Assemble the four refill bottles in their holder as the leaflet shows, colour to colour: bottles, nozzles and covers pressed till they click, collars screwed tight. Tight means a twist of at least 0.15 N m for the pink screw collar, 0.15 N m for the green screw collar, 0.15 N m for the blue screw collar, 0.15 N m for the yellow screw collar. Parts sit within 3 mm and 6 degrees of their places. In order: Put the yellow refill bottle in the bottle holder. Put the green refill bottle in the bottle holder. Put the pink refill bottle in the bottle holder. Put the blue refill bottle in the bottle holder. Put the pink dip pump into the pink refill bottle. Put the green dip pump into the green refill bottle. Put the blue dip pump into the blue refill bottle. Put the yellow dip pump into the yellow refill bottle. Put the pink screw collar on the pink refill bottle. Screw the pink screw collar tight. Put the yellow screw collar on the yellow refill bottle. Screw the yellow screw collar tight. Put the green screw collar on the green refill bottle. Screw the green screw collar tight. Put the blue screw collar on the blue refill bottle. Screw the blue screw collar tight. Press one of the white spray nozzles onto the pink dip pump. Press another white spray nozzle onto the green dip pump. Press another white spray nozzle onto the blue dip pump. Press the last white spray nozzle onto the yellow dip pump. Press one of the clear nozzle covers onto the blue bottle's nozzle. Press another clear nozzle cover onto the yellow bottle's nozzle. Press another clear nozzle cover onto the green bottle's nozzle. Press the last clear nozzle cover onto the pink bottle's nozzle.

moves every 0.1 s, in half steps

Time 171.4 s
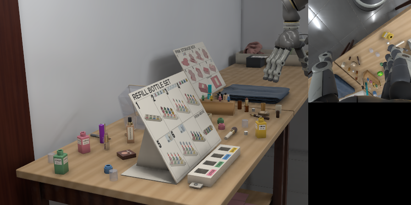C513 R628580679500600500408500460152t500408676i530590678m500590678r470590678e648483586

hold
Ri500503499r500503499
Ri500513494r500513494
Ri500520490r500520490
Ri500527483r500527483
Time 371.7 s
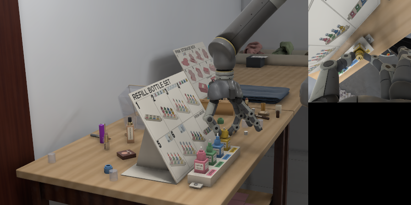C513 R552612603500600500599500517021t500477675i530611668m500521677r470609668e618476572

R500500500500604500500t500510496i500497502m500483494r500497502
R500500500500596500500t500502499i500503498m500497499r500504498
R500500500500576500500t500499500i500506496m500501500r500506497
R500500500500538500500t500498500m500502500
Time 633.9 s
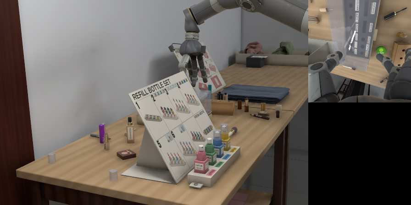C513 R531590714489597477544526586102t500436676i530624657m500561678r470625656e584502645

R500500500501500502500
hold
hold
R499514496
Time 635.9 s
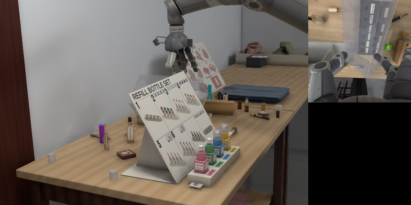C513 R517579688500600500546500589077t500453676i530624658m500554679r470624658e582500614

R470482442503500497500t500501500m500504500
R469488437503500497500t500504500i500498502m500492499r500498502
R470494442503500497500i500496503m500487499r500496504
R484494471r500495504
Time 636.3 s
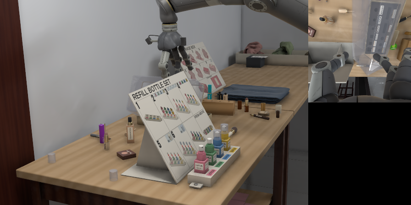C513 R511577675502600503546496589071t500456676i530621660m500550678r470622660e582500607

R501496502i500498501m500493499r500495504
R509496521500500500500t500499500i500501499m500499500r500499501
R512498524t500496500i500503497r500504497
R512506524t500486500i500504497m500510500r500506495
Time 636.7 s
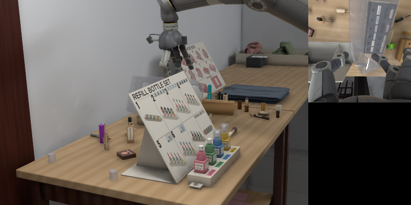C513 R513577679502600503546496589069t500454676i530622659m500547678r470621660e582500608

R513512525t500494500m500502500
R513514525t500489500m500508500
R512514524t500496500m500503500
R512514524t500488500m500511500
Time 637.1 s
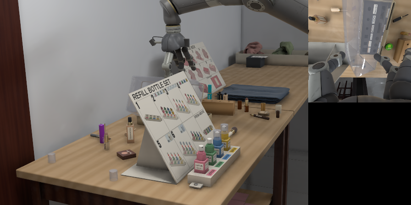C513 R516580685502600503546496589087t500444676i530624657m500554678r470624657e582500610

R513514525t500496500m500503500e495510504
R513514523t500490500m500510500e495508507
R511516520497500503500t500496500m500503500e499500514
R510516518491500505500t500489500m500511500e499498521
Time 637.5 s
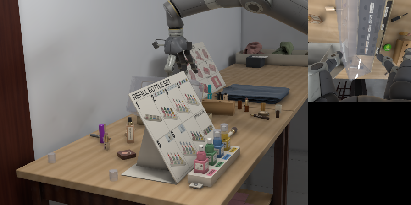C513 R518583689501600501546499589103t500436676i530624657m500562678r470624657e581501613

R507516515488500507500t500497500m500502500
R504516507485500507500t500495500m500504500
R500512500484500508500t500500499m500499500
R496510493486500509500
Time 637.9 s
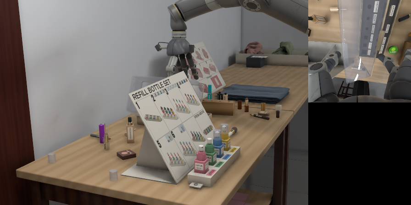C513 R519586690496600491546510588111t500432676i530624657m500566678r470625657e581500619

R492508481491500505500
R478506458505500496500
R470504442518500490500
R467510431524500488500m500498500
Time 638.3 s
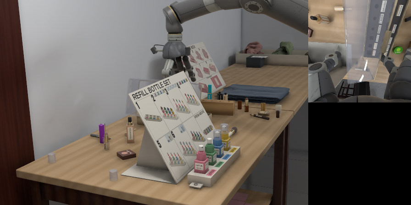C513 R514588681498600496546504589111t500432675i530624657m500567678r470625657e581502613

R468516436525500487500
R469524440525500487500m500498500
R469528443524500488500m500498500e492556434
R476530452521498491500m500498500
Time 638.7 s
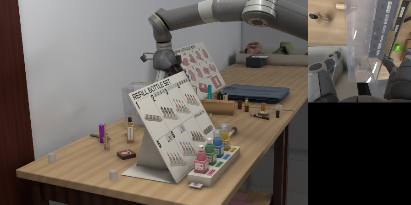C513 R507593668508599515545483588110t500432675i530624657m500565678r470625657e579512598

R482526466515498493500m500498500
R489518478511500494500
R494514487507500496500m500499500
R496508493m500501500
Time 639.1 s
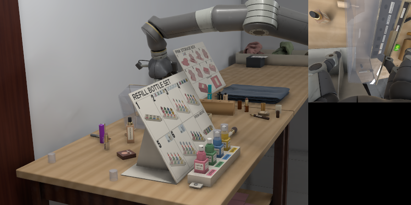C513 R505597664511597522544475586109t500432675i530624657m500564678r470625657e578518592

R501500502t500496500m500504500
R507488515493500504500m500505500
R511480522488500505500
R510484518491500505500
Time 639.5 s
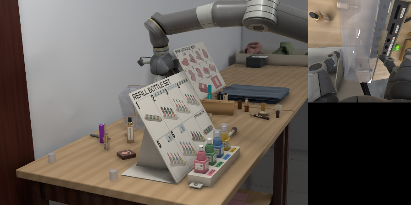C513 R506595667509598517545481587116t500429675i530624657m500569678r470625657e578515595

R504492505
R499482496
R496466495
R496446493
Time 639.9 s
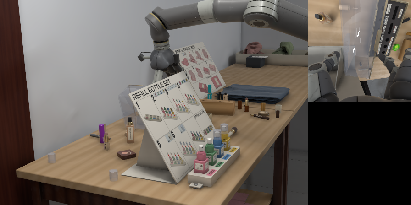C513 R506589666508598517545481587117t500429675i530624657m500569678r470625657e579512595

R495440491
R496460493
R499488498
hold
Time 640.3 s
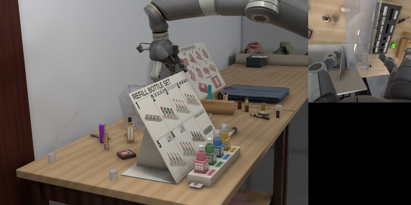C513 R505582665508598517545481587117t500429675i530624657m500569678r470625657e580509596

hold
R502486499
R500470500
R500454500500498500500
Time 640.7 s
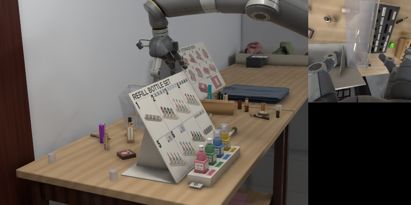C513 R505579665508598517545481588117t500429675i530624657m500569678r470625657e581507597

R501446502497494500500t500507500m500495500
R501440502494490502500t500515500m500488500
R501440502493486504500m500488500e513468515
R503442500490480503500t500508500m500488500e515466521
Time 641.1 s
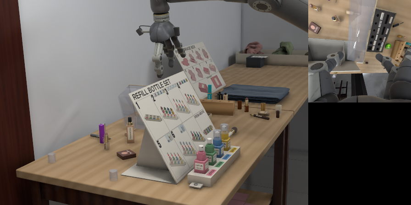C513 R506566665506599514538485591096t500440676i530624657m500559678r470625657e583500600

R501444502487474503500m500488500e517462530
R501448504485472504500t500503500m500488500e514464535
R500458503485474504500t500506500m500488500
R501476502488480502500t500508500m500488500
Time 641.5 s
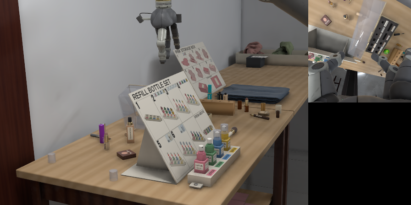C513 R506554665500600503517497598075t500445676i530624657m500544678r470625657e587493607

R500490500491484502500t500512500m500488500
Rt500512500m500489500
Rt500512500m500495500
Rt500512500m500496500
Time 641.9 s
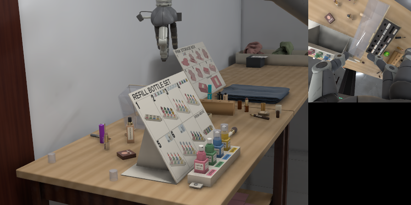C513 R506554665500600500512500599052t500458676i530624657m500533678r470625657e587491609

Rt500502500m500495499
Rt500512498i500496504m500478494r500496504
Rt500505500i500500499m500500501r500500499 B497500504
Ri500501499m500506502r500501499 B487500517
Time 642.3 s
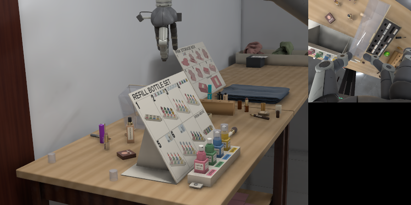C513 R506554663500600500511500599034t500467675i530622659m500524677r470623659e588491609

B473499534
R504494492500498500500 B460498550
B454498557
R503498498 B454498556
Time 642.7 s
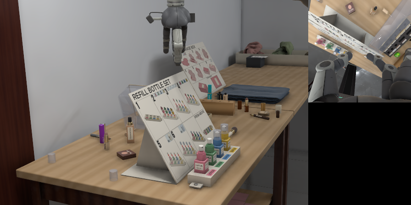C513 R517553628500600500495500600041t500466676i530625657m500531678r470625656e604491591

B460498550
B471499537
B486499517
R495504509 B498500507
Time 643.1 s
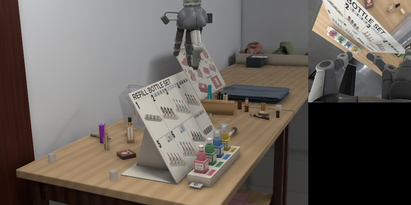C513 R526553608500600501486499599041t500466676i530625657m500531678r470625657e619491576

R495504509 B504500512
B506500526
R502498495 B508500539
R500500496 B511500550
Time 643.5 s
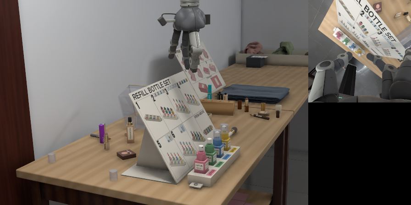C513 R523553593500600500477500597041t500466676i530625657m500531678r470625657e619491571

B513500558
R499500498 B515501565
R501498498 B516501571
B516501573
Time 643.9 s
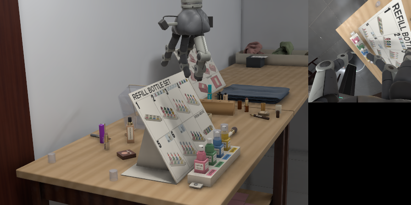C513 R523554556500600500457500590041t500466676i530625657m500531678r470625657e621491555

R500500500 B516501574
B516501573
B515501570
B514501565
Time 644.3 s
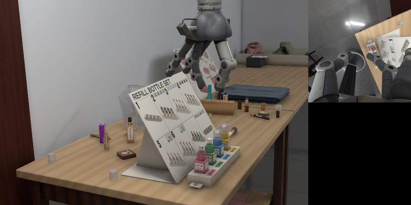C513 R531554517500600500438500579041t500466676i530625657m500531678r470625657e627491537

B513501556
B511500546
B508500536
R499500504 B505500525
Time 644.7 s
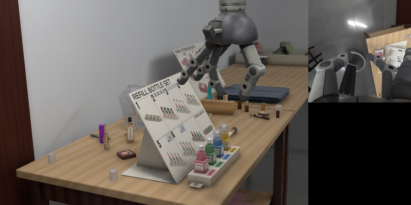C513 R540554495500600500428500570041t500466676i530625657m500531678r470625657e633491527

R499498504 B503500513
R497498505 B503500499
R497500503 B507500487
B513500475
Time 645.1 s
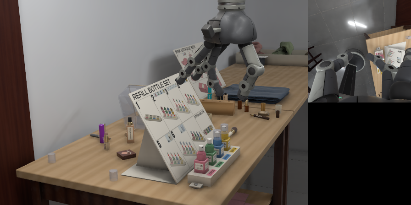C513 R537553496500600500429500570041t500466676i530625657m500531678r470625657e632491526

R496502501500502500500 B520499464
B527499453
B532499446
R498502502 B536498439
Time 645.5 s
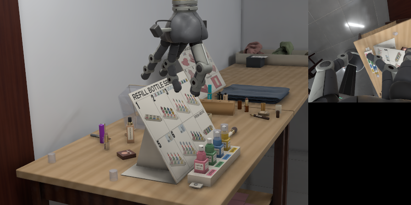C513 R510554515499600500441499581041t500466676i530625657m500531678r470625657e611491530

R500500502 B539498431
B541497428
B542497426
B543497426
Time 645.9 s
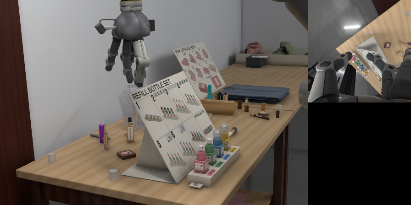C513 R478554552500600500461499592041t500466676i530625657m500531678r470625657e580491542

B542497428
R500500502 B540497431
B537497437
B533498445
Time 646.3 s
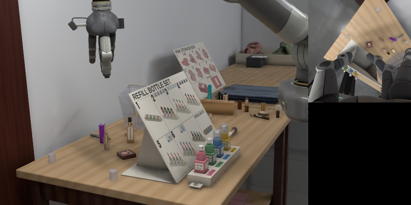C513 R455554591500600500482500598041t500466676i530625657m500531678r470625657e552491561

B527498454
B521499462
R501498497 B515499473
B509499485
